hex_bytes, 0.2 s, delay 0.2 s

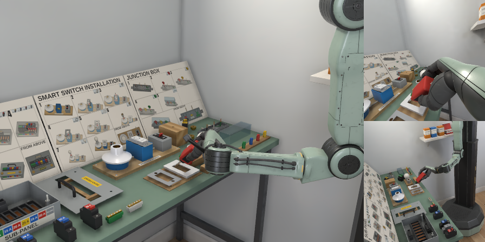R 51 589 1284, -50 60 63, 55 -34 76, 35, tips 12 26 148, 31 77 149, 9 82 148, -13 51 68. Base. Camera 1518, 1 35 94, 100 -2 0

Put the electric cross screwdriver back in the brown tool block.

800800800800800800D4E8008008008008008008008008008008008008038007FD
